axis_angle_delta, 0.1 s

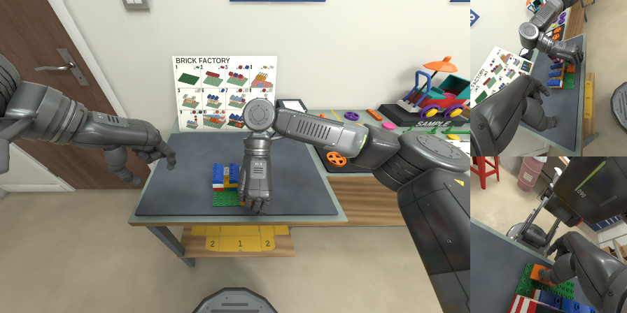R 386 -62 53, 1 0 -100, -100 6 -1, 22, tips 16 21 125, 15 72 125, 6 43 74, -10 40 66, -21 39 60. L 380 163 188, 1 0 -100, -59 81 -1, 32, tips 14 -14 124, 15 -79 125, 7 -44 74, -10 -40 66, -22 -39 60. Base. Head 0 34. Camera 183 1 436, 70 0 -72, 0 -100 0

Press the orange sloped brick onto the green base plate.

right position: 0.0 -0.1 1.1; rotation: 0.64 0.72 0.25 0.2; gripper: 2.3; thumb: 0.0 -0.2 0.0; index: 0.0 0.0 0.0; middle: 0.0 0.0 0.0; ring: 0.0 0.0 -0.1; little: 0.1 0.0 -0.1
left position: 0.0 0.0 0.0; gripper: 3.2; thumb: 0.0 0.0 0.0; index: 0.0 0.0 0.0; middle: 0.0 0.0 0.0; ring: 0.0 0.0 0.0; little: 0.0 0.0 0.0
base: 0.0 0.0 0.0
